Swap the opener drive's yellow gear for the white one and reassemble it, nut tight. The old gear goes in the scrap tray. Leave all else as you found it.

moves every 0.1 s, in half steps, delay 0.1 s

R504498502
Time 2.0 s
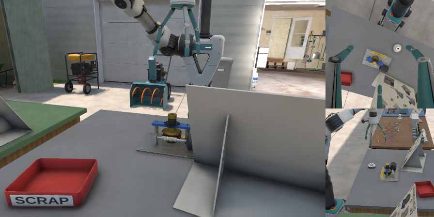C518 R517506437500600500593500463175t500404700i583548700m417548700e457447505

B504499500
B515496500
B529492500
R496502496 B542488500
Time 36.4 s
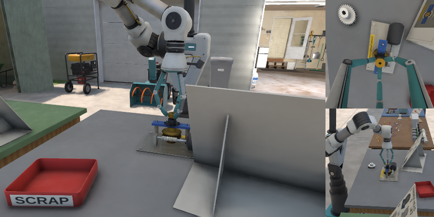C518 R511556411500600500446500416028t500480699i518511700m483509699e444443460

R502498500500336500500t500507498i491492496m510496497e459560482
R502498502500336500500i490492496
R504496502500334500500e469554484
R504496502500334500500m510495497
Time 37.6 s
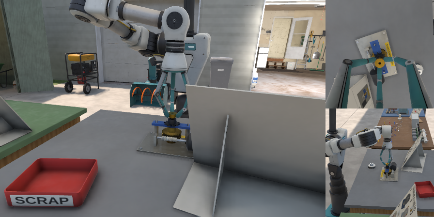C518 R511556411500600500581500559027t500480699i517510699m482509699e431467454

R502496502500334502500
R502496504500336502500e490536493
R502498502500336500500
R502498502500336500500e490534495
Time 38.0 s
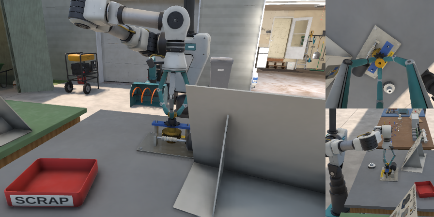C518 R511555411500600500505500600027t500480699i518509699m483510699e429473452

R502498502500342500500
R502494502500384500500
R502490502500432500500
Ri489495497m509495497
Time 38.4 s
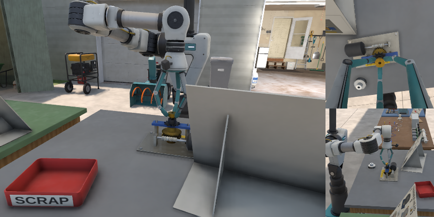C518 R511555411500600500434500575027t500480699i519508699m484510699e428478451

Rt500506499i491497498m507496498
Rt500505499i492497498m505496498
hold
hold
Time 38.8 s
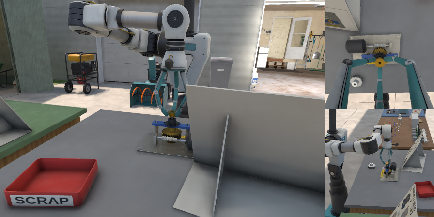C518 R511555411500600500429500570027t500480699i518510700m483510699e428478451

R500480502
R494462506500502502500
R469452518500508502500e472470530
R438456532500516500500
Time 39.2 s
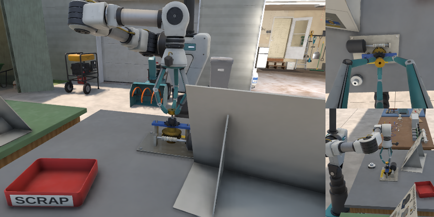C518 R510553412500600500429500570027t500480699i518510700m483510699e428477452

R407480549500522500500
R388512558500526500500t500506498m507496498
R386548560500526500500t500507498i491495497m508496498e402532592
R395578556500526500500i490494497m510495497
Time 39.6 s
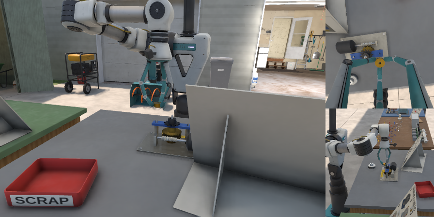C518 R498549417500600500436500577027t500480699i518510700m483510699e418475461

R413604547502526500500
R434620538502526502500
R456622526502524502500t500507498i489494496m509494497
R475610515500520502500
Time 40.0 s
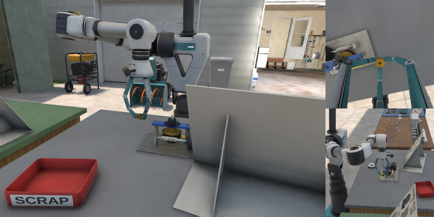C518 R482566426500600500450500586027t500480699i518510700m484510699e405484473

R489584509500514502500e485548509
R498558506t500505499i492496498m507496498e494530504
R502532502498504500500t500502499i498499499m502499499
Rt500499500i501500500m500501500
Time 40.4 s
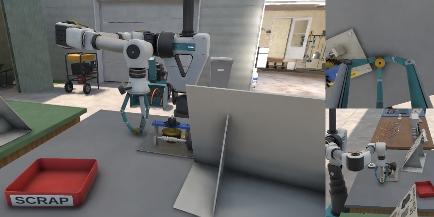C518 R479579427500600501456499590027t500480699i518510699m483510699e403493475

Rt500499500i501500500m499501500
Rt500498500i501501500m498501500
Rt500498500i502501500m498501500
Rt500498500i502501500m498501500
Rt500498500m498501500
Ri501501500
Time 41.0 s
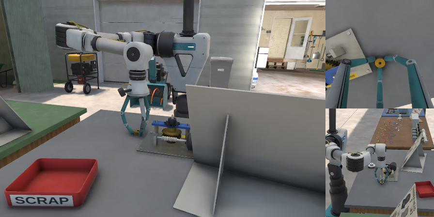C518 R479580427500600500457500590035t500477699i522512700m480512699e403494475

Rt500499500
Rm499500500
hold
Rt500499500
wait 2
R502480500t500498500i501501500m498501500
R502460500500504500500
R506428498500516500500
R514404497500528500500
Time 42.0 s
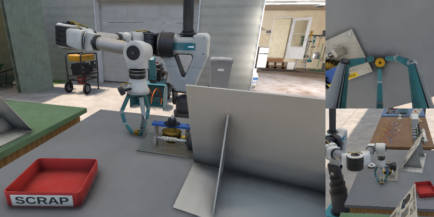C518 R479579427500600500457500590039t500474699i523513700m478513699e403493475

R529386488500538500500e519432489
R547380481502544500500e536422472
R566386470502546502500
R584400463502548500500
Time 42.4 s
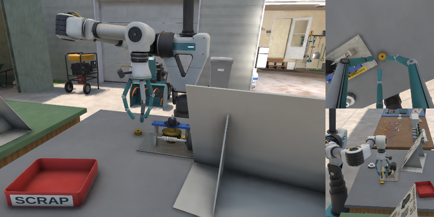C518 R482563425500600499473501596041t500473699i523513700m477513699e405483474

R601422454500548500500
R611446448500548500500
R615480447500548500500e597470419
R611512450500546500500
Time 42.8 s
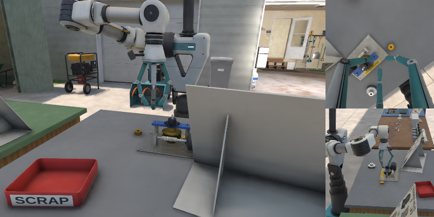C518 R494550419500600500496500600041t500473699i523513700m477513699e417473463

R580544463500536500500
R547562479t500502500i497499500m502499500
R520562493498512500500i496498499m503499499
R506552500t500506499i491495498m508495498
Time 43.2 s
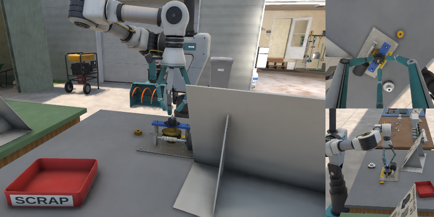C518 R510554412499600501520499598040t500473699i523513700m477513699e429473452

R504532502t500499500i500499500m500500501
Rt500503499i496498499m504498499
Rt500499501i504502501m498502501
Rt500501501i499500501m501499501
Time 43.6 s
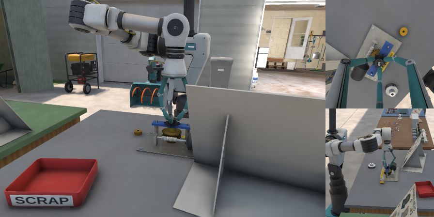C518 R511560411500600500522500598032t500476699i518510699m481511699e429477451

Rt500503501i498499501m502499501
Rt500505500i496498500m504498500
Rt500505500m504498500
Rt500503499i496497499m504497499
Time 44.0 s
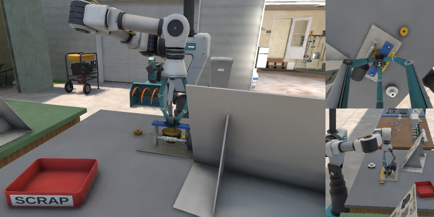C518 R511561411500600500522500598026t500480700i516510700m483510700e429477451

Rt500506498i490494497m509494497
Rt500507497i489493496m511494496
Ri490494496
Rm510494496
Rt500507498
hold
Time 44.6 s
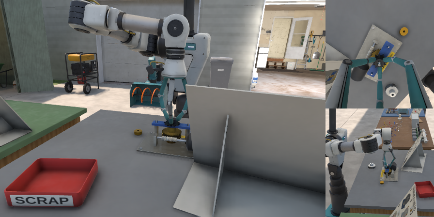C518 R511561411500600500522500598024t500480699i515509699m484510699e429477451

hold
R502480502
R502464502e498480508
R502446500e499470510
R500438502e495468514
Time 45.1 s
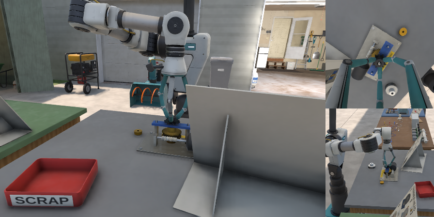C518 R511558411500600500522501598024t500480699i515509699m484510699e429476451

R486440505m509493497e487470521
R463448514
R426470526
R394496536
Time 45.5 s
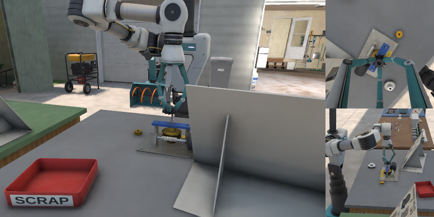C518 R508549412500600499522501598024t500480699i515509699m484509699e428471454

R373524541502500500500e397528588
R365542542e396538596
R367556544e404546599
R371566543e410554601
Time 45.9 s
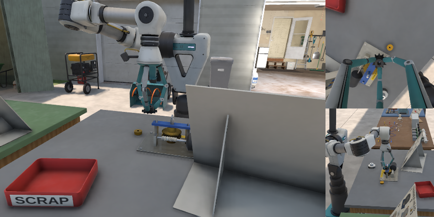C518 R491552417500600500522500598024t500480699i515509699m484509699e413474467

R379578541e420562598
R390590538e431566592
R412596531e448564573
R437594522e461558556
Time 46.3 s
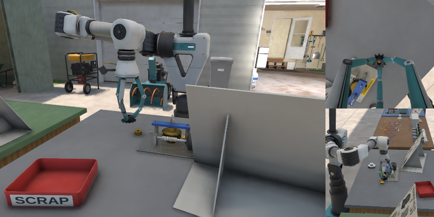C518 R471563424500600500522500598024t500480699i515509699m484509699e400482482

R465578514e476546533
R486556507t500505499i494496498m507495498e489534513
R496532504t500502499i498499499m502498499e494520508
Rt500499500i501500500m499500500
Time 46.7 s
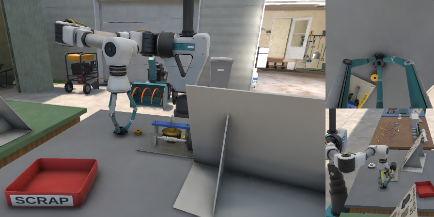C518 R462578426500600500522500598025t500480699i515509699m484509699e396490487

R502504500t500499500i501501500m499501500
Rt500498500i501501500m499501500
Rt500498500i502501500m498501500
hold
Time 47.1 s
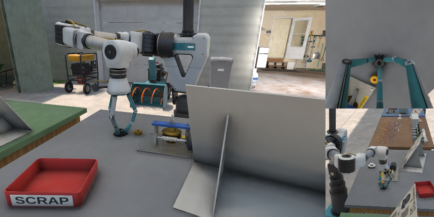C518 R462579426500600500522500598029t500478699i517510699m482510700e396491487

Rt500501500i503501500m498501500
Rt500501500i502501500
Rt500500501i502501500
hold
Rt500499500
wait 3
R504476500t500497500i503502500m497502500
R508452500t500491500i507504500m492505500
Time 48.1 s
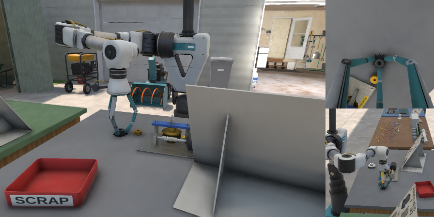C518 R462579426500600500522500598034t500477699i520512699m480511700e396491487

R528422494t500490500i509505500m491505500
R553402489
R583398479500500500500e539440444
R608402472e554436425
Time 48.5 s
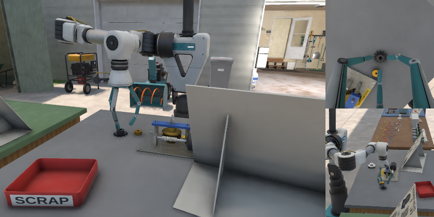C518 R465570426500600500522500598054t500466699i529517699m471517700e397487486

R624414469e569438412
R636426466e582444405
R642440464e594452401
R646454464e600460404
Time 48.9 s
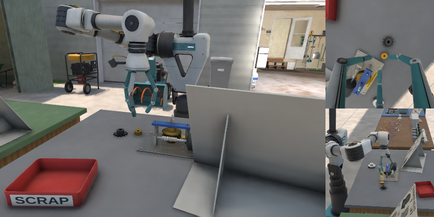C518 R482556421500600500522500598056t500466699i530517699m470517700e408477472

R644478464
R634506466
R597542478
R559570487t500502500i498499500m503499500e536536458
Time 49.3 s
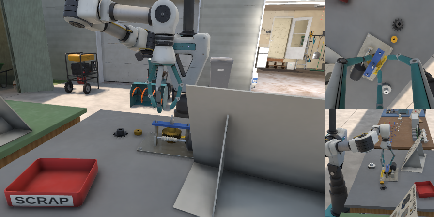C518 R502551415499600500522500598056t500466699i530517699m470517700e424472457

R524576497i497498499m504498499
R506564500t500505499i493496499m507496498
R502540502t500501500i500500501m501500500
R502520502t500504499i496498499m505497499
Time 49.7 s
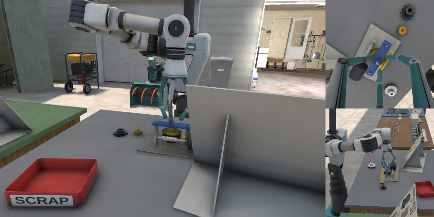C518 R511562413500600500522500598048t500468699i526515699m475515699e429477451

Rt500500501i501501501m498501501
Rt500503500i495497499m503498500
Rt500500501i500500501m500500501
Rt500505500i496498500m503498500
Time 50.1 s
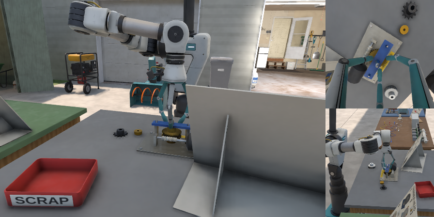C518 R511565413500600500522500598042t500471699i523513699m477514699e429478451

Ri497498500m503498500
Rt500501500i499500500m501500500
Rt500504499i496497499m505496499
hold
Rt500506499i495496499m505495499
Rt500507499
Ri498496499m503496499
Rt500506499
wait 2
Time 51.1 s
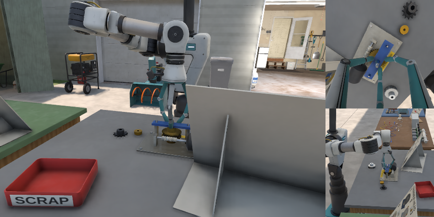C518 R511565413500600500522500598035t500473700i519512699m481512699e429478451

R502482500i499495499m502495499
R502464500
R502448500
R504438502
R504434506
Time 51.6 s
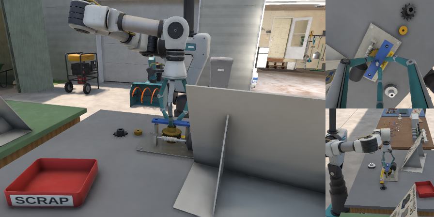C518 R511562413500600500522500598035t500473700i519512699m481512699e429477451

R507436514t500506498i500496500m501495499e499462514
R515456545
R523484579
R530526604
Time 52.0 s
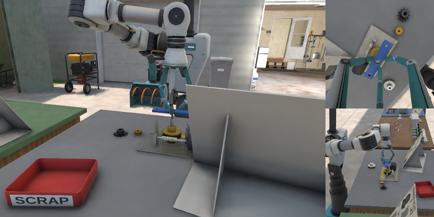C518 R512552415500600500522500598036t500473700i520512699m481512699e429471453

R532562610
R528596598e503540484
R523616581e505552478
R517620557
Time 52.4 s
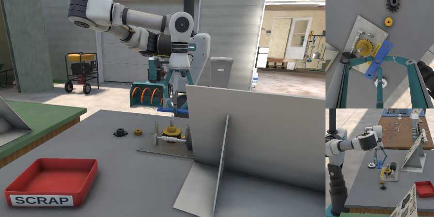C518 R516559431500600499522501598036t500473699i520512699m481512699e429473453

R512610537
R509586521
R505560510t500505499i499497499m501496499
R504532504t500502500i500499500m500499500
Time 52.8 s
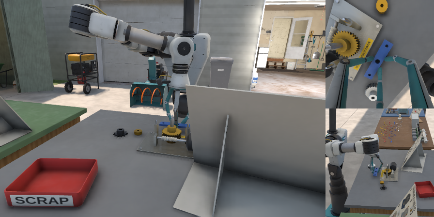C518 R518577438500600500522500598036t500473699i520512699m481512699e430482449

Rt500499500i501500500m499500500
R502504500t500499500i502501500m499501500
Rt500498500i502501500m498501500
Rt500498500i503501500m497501500
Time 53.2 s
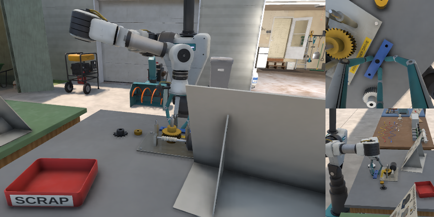C518 R518581438500600500522500598038t500471700i521512699m480512699e430485448

Rt500497500i502501500
Ri502501500
Rt500498500
Rt500498500
Ri501501500
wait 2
R502482500m499500500
